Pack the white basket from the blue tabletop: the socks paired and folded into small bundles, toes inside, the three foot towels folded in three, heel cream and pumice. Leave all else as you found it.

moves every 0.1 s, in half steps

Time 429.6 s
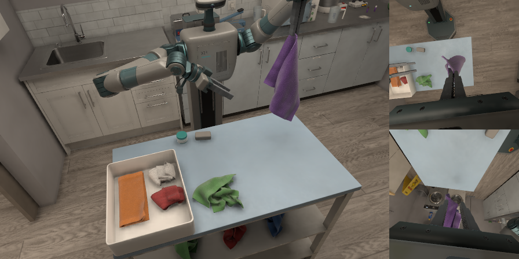C541 R529647474576564514480503598037e400630484 L589594490500600501595500530003e624565557

R544490517482492491500 L501498504500478500500
R546490516484492491500 L501498504498476501500
R544490517484492491500 L499498503498476501500
R543488515486492490500 L499498503498476501500
R544490517485492488500 L501498502500476500500e490494501
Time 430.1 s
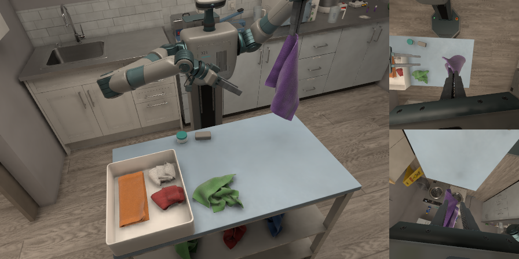C541 R538645477579560511475515596037e405629481 L589594490499600500589501545003e624564558

R543490515485492488500 L501500504499476498500
R544490517485492488500 L501498504499476498500
R544488517487492487500 L499498504500478500500
R546488516489492485500e525506487 L501498504500478500500
R545490515489492485500e525508487 L501498502500478500500
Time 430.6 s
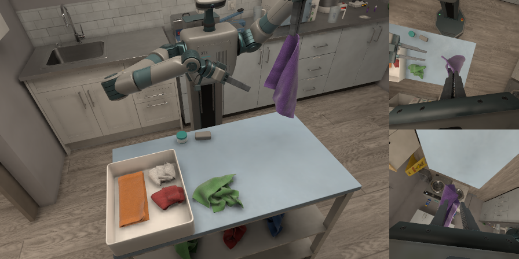C541 R547643480583554510471526592037e410630478 L589594490500600500580500559003e623563560

R545490515489494485500 L501498502500476500500
R543490515489494485500 L499498503500476500500
R544490517491494484500 L499498504500476500500
R544490517492492484500 L501498504500476500500
R541490516493492485500 L501498502500478500500
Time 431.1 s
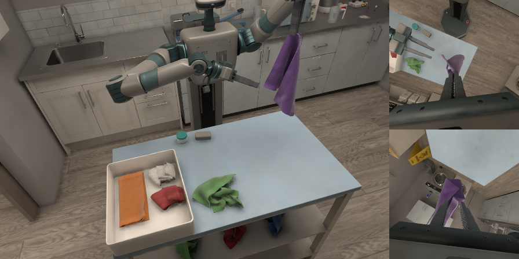C541 R557641482588546511470536588037e415633475 L589594490500600500569500572003e622562560

R529490511494494489500
L499498503499492498500
Le494496500
hold
L499498504
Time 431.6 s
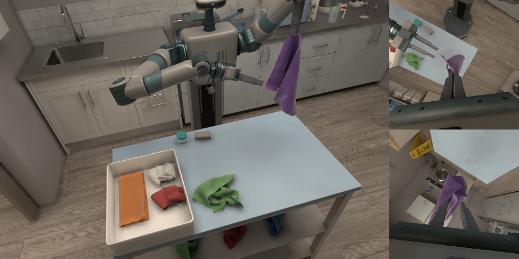C541 R560640483590542512470540587037e418634474 L589594490501600500564500577003e621561561

hold
R501500502
hold
hold
R499500503
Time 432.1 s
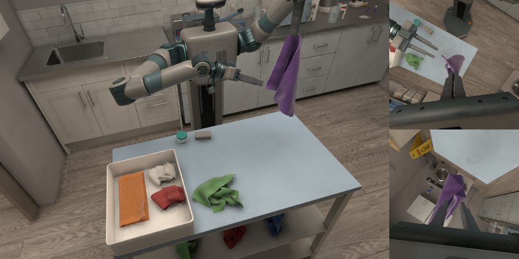C541 R560640483590542512470540587037e418634474 L589594490501600500564500577003e621561561

hold
hold
hold
hold
hold
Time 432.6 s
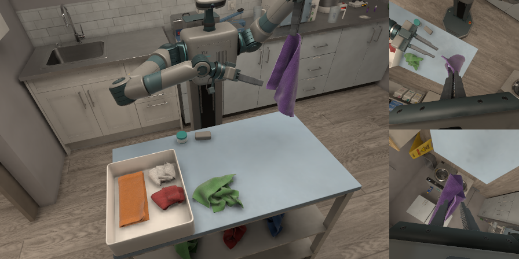C541 R560641483590542512470540587037e418634474 L589594490501600500564500577003e621561561

hold
hold
hold
hold
hold
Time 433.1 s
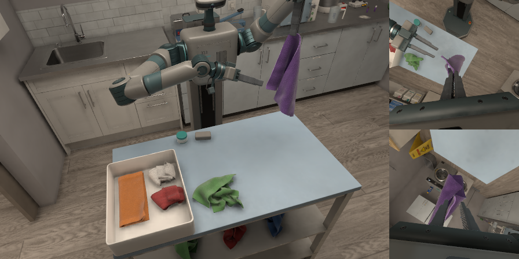C541 R560641483590542512470540587037e418634474 L589594490501600500564500577003e621561561

hold
hold
hold
hold
hold
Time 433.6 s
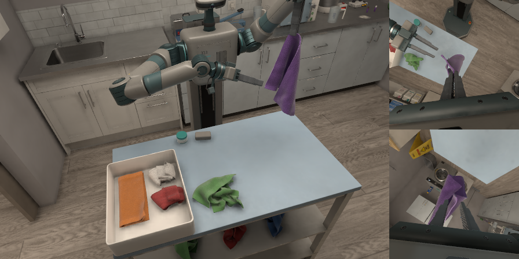C541 R560641483590542512470540587037e418634474 L589594490501600500564500577003e621561561

hold
hold
hold
hold
hold
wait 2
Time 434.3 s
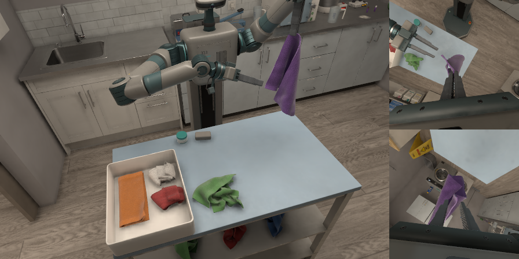C541 R560641483590542512470540587037e418634474 L589594490501600500564500577003e621561561

hold
hold
hold
hold
hold
